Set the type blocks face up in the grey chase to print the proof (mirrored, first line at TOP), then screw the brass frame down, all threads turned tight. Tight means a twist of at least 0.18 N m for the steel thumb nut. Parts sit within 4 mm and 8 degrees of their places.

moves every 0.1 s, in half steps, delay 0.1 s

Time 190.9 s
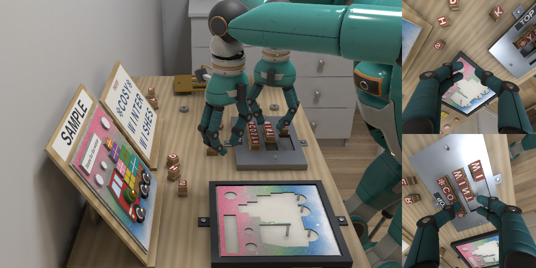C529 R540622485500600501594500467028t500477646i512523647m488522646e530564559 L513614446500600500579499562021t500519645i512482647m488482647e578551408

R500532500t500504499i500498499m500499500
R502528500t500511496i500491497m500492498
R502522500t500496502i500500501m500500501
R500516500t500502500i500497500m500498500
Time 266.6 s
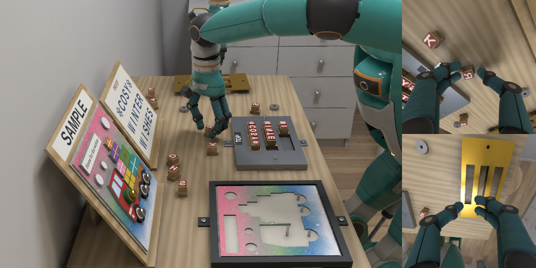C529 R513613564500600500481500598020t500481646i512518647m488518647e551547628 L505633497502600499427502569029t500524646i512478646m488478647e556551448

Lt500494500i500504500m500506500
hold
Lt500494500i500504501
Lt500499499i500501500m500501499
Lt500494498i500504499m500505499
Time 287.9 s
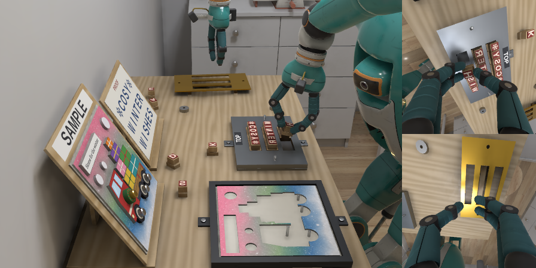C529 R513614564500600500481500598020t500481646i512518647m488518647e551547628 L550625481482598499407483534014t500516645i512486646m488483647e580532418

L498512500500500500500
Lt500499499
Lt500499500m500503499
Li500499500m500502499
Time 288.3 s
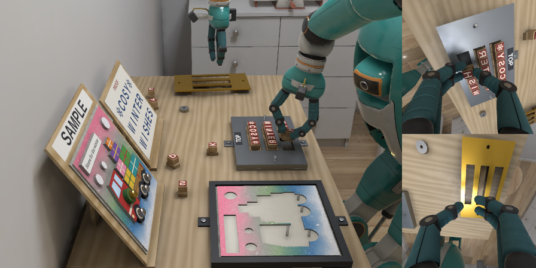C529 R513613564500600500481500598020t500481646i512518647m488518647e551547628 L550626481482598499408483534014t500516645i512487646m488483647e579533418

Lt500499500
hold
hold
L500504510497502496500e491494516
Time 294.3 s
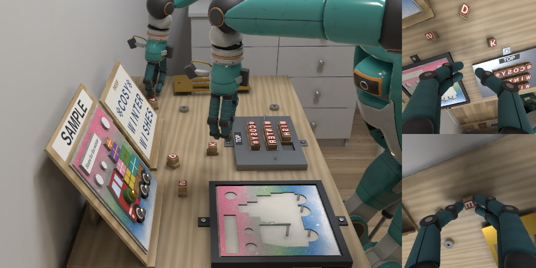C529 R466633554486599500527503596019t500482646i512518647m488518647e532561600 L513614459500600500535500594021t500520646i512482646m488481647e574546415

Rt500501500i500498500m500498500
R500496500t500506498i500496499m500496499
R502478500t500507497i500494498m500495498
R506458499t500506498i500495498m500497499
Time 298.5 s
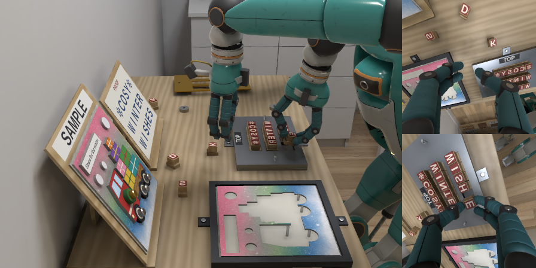C529 R550626477482597515592522467015t500484646i512517647m488516646e539557539 L513614459500600500535500594021t500520646i512482646m488481647e574546415

R493506519495502495500
R494508515495502497500
R499508504
R502506500500500498500
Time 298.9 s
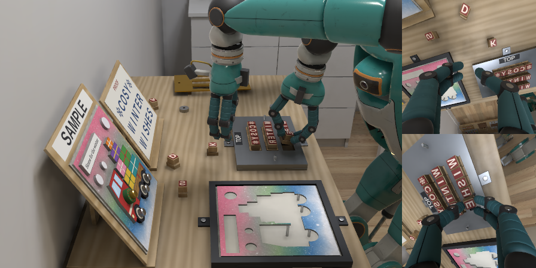C529 R549628480484598512592519465015t500484646i512517647m488516646e537558543 L513614459500600500535500594021t500520646i512482646m488481647e574546415

R502504500501500494500
R498502500499500482500
R492502501499500472500
R492504501500500476500
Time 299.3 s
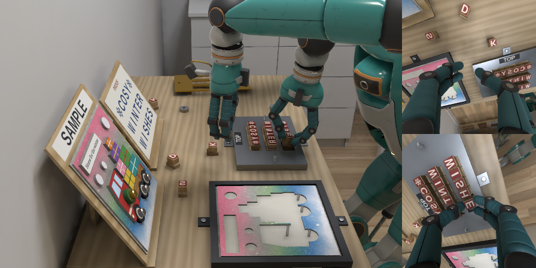C529 R549629480493599512593511465015t500484646i512517647m488516646e535562546 L513614459500600500535500594021t500520646i512482646m488481647e574546415

R494506501500500486500e495508507
R498506502
R500504502500500502500
hold
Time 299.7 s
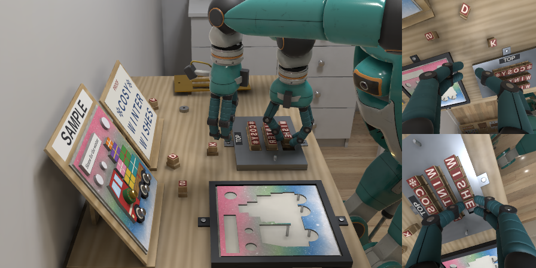C529 R549630480502599512594502465015t500484646i512517647m488516646e535563547 L513614459500600500535500594021t500520646i512482646m488481647e574546415

R500502500
hold
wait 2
Rt500501500i500499500 Lt500504500i500495501m500496500
Rt500499500i500499500
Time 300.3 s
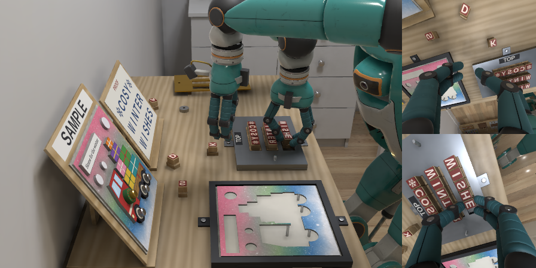C529 R549630480501599512594503465015t500484646i512517647m488516646e535563546 L513614459500600500535500594021t500520646i512482646m488481647e574546415

Rt500498500i500502500m500502500 Li500496500
Rt500497500i500503500m500503500
Rm500501500
hold
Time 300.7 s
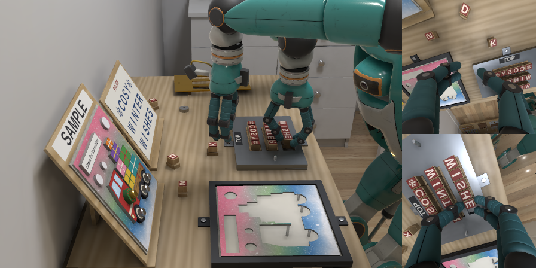C529 R549630480501599512594503465019t500482646i512519647m488518646e535563546 L513614459500600500535500594029t500524646i512478647m488478647e574546415

R500490500 L493500495
R500472500t500498500 L481502485
R500450510t500498500i500499500 L467506473498502500500
R499434531498500500500i500499499 L452508459
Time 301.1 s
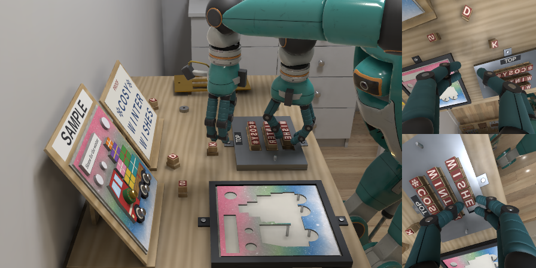C529 R549626481501599512594503465021t500481646i512520648m488517646e535560548 L510614457500600500535500594029t500524646i512477646m488478647e572548416

R499442563496500501500t500500499m500501500 L439508450498500500500
R496464598496500501500i500499499e477474603 L429510443
R496486620494500501500t500501500e479482627 L434518446
R497494626494500499500e487492638 L448528458
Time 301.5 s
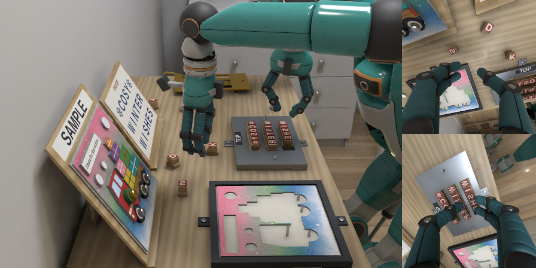C529 R548616497500600508594503465021t500480645i512519647m488518646e531554568 L497616445501600499535500594029t500524646i512477646m488478647e566554421

R499494626494500499500e500494640 L467532473
R499494626494500501500 L485528486
R499494616494500501500 L497514496498500502500
R499496602496500499500 L500508498
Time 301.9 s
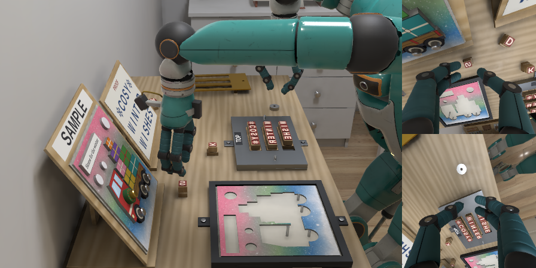C529 R548614524499600503594501465021t500481646i512519646m488518646e533554599 L491622440500600499535501594029t500524646i512477646m488478647e564558423

R499496575498500498500 L500502500
R498496549
R498498525500500500500
R499500508
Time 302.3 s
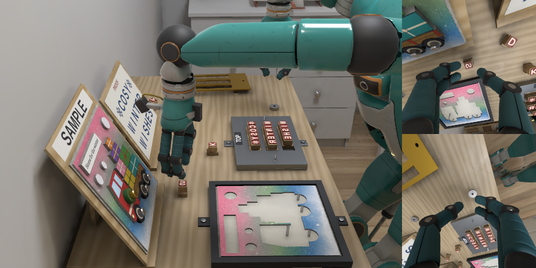C529 R547613539500600500594500465020t500481646i512519646m488518646e538554613 L491623441500600499535501594029t500524646i512477646m488478647e564558423

hold
hold
hold
L498514500500496500500
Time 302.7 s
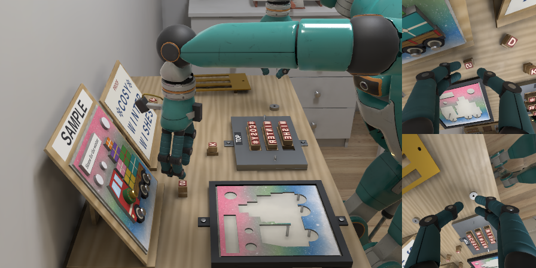C529 R548613539500600500594500465020t500481646i512519646m488518646e538554613 L491622441500600499535501594029t500524646i512477646m488478647e564558423

L498530500500492500500
L498538500
L498536500500496500500
L500532500
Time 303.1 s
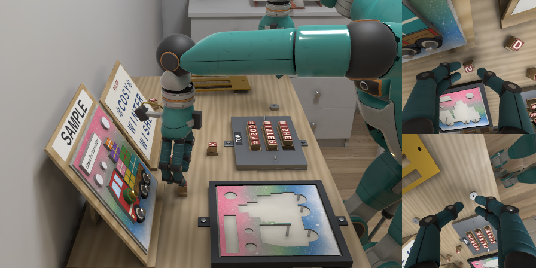C529 R548613539500600500594500465020t500481646i512519646m488518646e538554613 L490630441500600499531501595029t500524646i512477646m488478647e563561423

L500522500
L500510500
hold
hold
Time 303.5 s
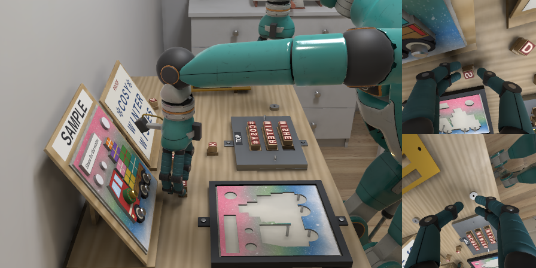C529 R548613539500600500594500465020t500481646i512519646m488518646e538554613 L490633441500600499531501595029t500524646i512477646m488478647e563563423

Lt500495500i500504500m500505500
Lt500494500i500505500m500506500
Lt500494500
Lt500499500i500502500m500501500
Lt500494498i500504499m500505498
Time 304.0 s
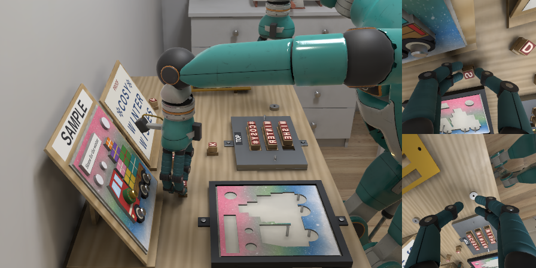C529 R548613539500600500594500465020t500481646i512519646m488518646e538554613 L490633440500600499531501595019t500518646i512482646m488483647e563563423

Lt500499500i500503500m500502500
L500496500t500496499i500502500m500503499
L500480500t500494498i500503499m500505498
L500458502t500492497i500504499m500507498
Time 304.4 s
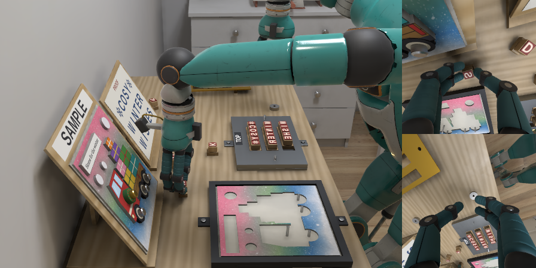C529 R548614539500600500594500465020t500481646i512519646m488518646e538554613 L490631440500600499531501595015t500516645i512485646m488484647e563562423

L509436507500494500500t500495498i500502499m500505498
L523428514500484502500m500505499e518448489
L549448528501462504500t500498500i500499500m500505499
L576474540501444506500t500499500i500498501m500504499
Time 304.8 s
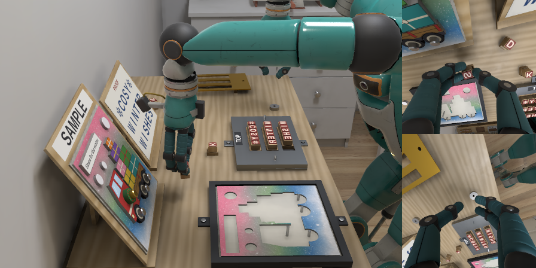C529 R547614539500600500594500465020t500481646i512519646m488518646e538554613 L496618444498600498517502599013t500515645i512487645m488483647e568552420

R500500500 L593490547503432508500e559452451
L602496554506424509500t500499500i500498501m500503499e560450459
L607500559508422509500e555458466
L609500558510420509500t500500499i500498500e550464473
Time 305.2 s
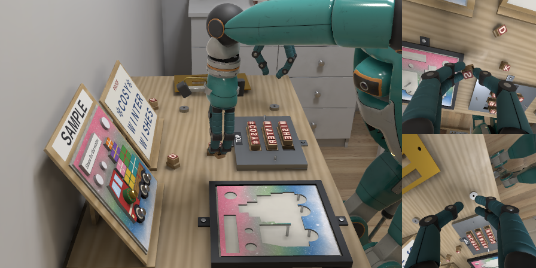C529 R548613539500600500594500465020t500481646i512519646m488518646e538554613 L517616455491600498463498593015t500516646i512485646m488483647e580542410

L609500556510420509500t500500499m500502499e544466482
L609502556512420508500
L605504555514424508500t500497500i500501500m500503499
L587520546511436506500t500494498i500503499m500505498
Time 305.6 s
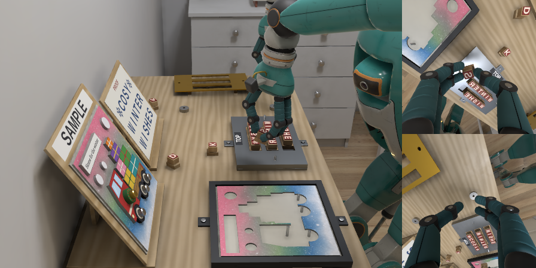C529 R548614539500600500594500465020t500481646i512519646m488518646e538554613 L540617467484599499419487557016t500517645i512484646m488484647e589536407

L569542537509448503500t500491497i500506498m500508497
L541546524506468501500t500494498i500504499m500506498e482500513
L516538509t500496499i500501500
L502522502t500498500i500498501m500505499
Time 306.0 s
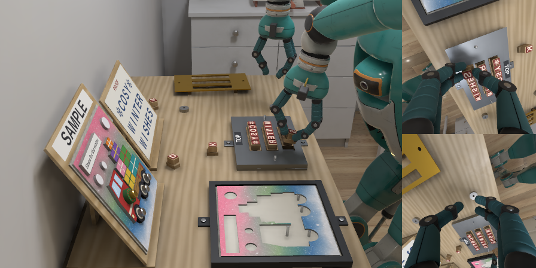C529 R547613539500600500594500465020t500481646i512519646m488518646e538554613 L550624472481598499408483535012t500514645i512488645m488483646e586536409

Lt500499500i500497501m500504499
Lt500499500
Li500498500m500503499
Lt500500499i500498500
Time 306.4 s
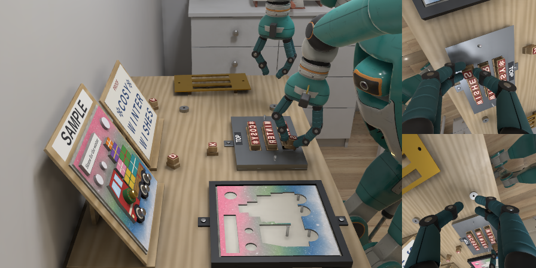C529 R548614539500600500594500465020t500481646i512519646m488518646e538554613 L550626472482598499408483535014t500516646i512485646m488483647e585536409

hold
Lt500499500m500502500
Lt500497499m500503499
Lt500494498i500503499m500506498
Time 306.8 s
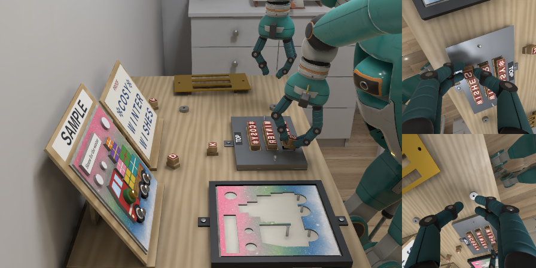C529 R548614539500600500594500465020t500481646i512519646m488518646e538554613 L550626472482598499408483535016t500516646i512484646m488484647e585536409

L500502510t500494498
L498506523496502499500
L497506521t500497499i500501500m500505498
L500506510i500499501
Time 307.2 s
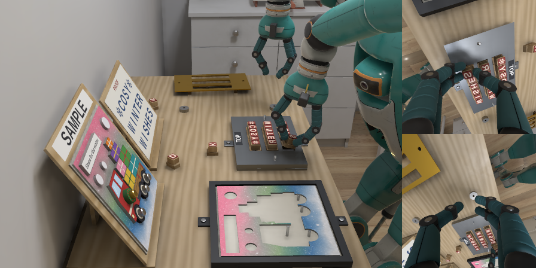C529 R547614539500600500594500465020t500481646i512519646m488518646e538554613 L550627475483598497408485536013t500515645i512487645m488484647e582536413

L500506500t500499500m500504499
L500508498
L500506500t500499500i500499500m500503499
L502504502499500496500i500499500
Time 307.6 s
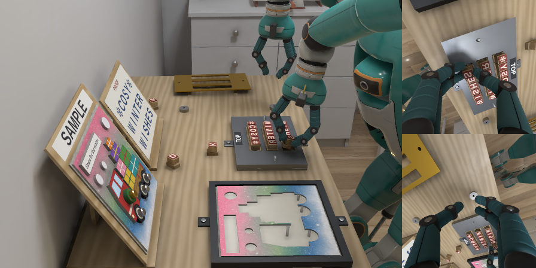C529 R548613539500600500594500465020t500481646i512519646m488518646e538554613 L550628475482598497408485536014t500516646i512485646m488484647e581537413

L500504500499500484500t500499499i500498500
L494502499500500474500m500502499
L492504499502500475500t500499500
L494504501501500484500t500497499i500501500m500503499
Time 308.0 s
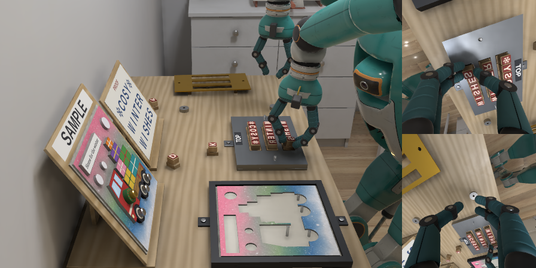C529 R547614539500600500594500465020t500481646i512519646m488518646e538554613 L549629475497600497407498536016t500516645i512484646m488484646e578538415

L498506500t500494498i500503499m500506498
L500506500500500500500
hold
Lt500497499i500501500
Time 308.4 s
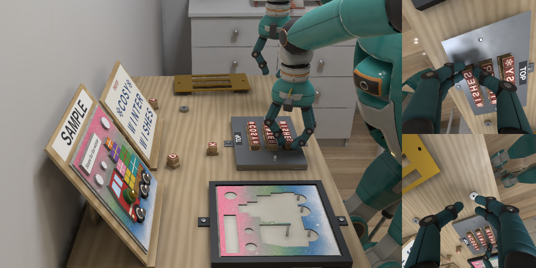C529 R548613539500600500594500465020t500481646i512519646m488518646e538554613 L549630476500600497407501536013t500515645i512486645m488484646e577539415

Lm500505499
hold
Lt500498499i500499500m500504499
Lt500498500
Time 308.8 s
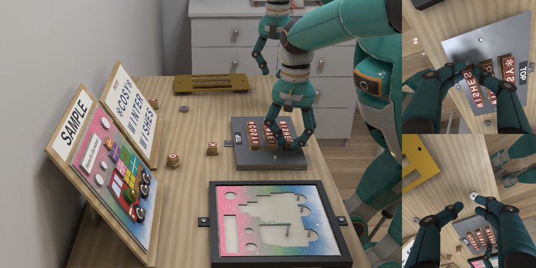C529 R547614539500600500594500465020t500481646i512519646m488518646e538554613 L549630476500600497407501536013t500515645i512486645m488484647e577539415

Rt500497500i500502500m500503500 Lt500499500i500499501m500503499
Rt500489500i500511500m500511500 Lt500499500i500500501m500501500
Rt500481500i500519500m500519500 Lt500500499i500501500m500499500
Rt500475500i500525500m500525500 Lt500501499i500499499m500498500
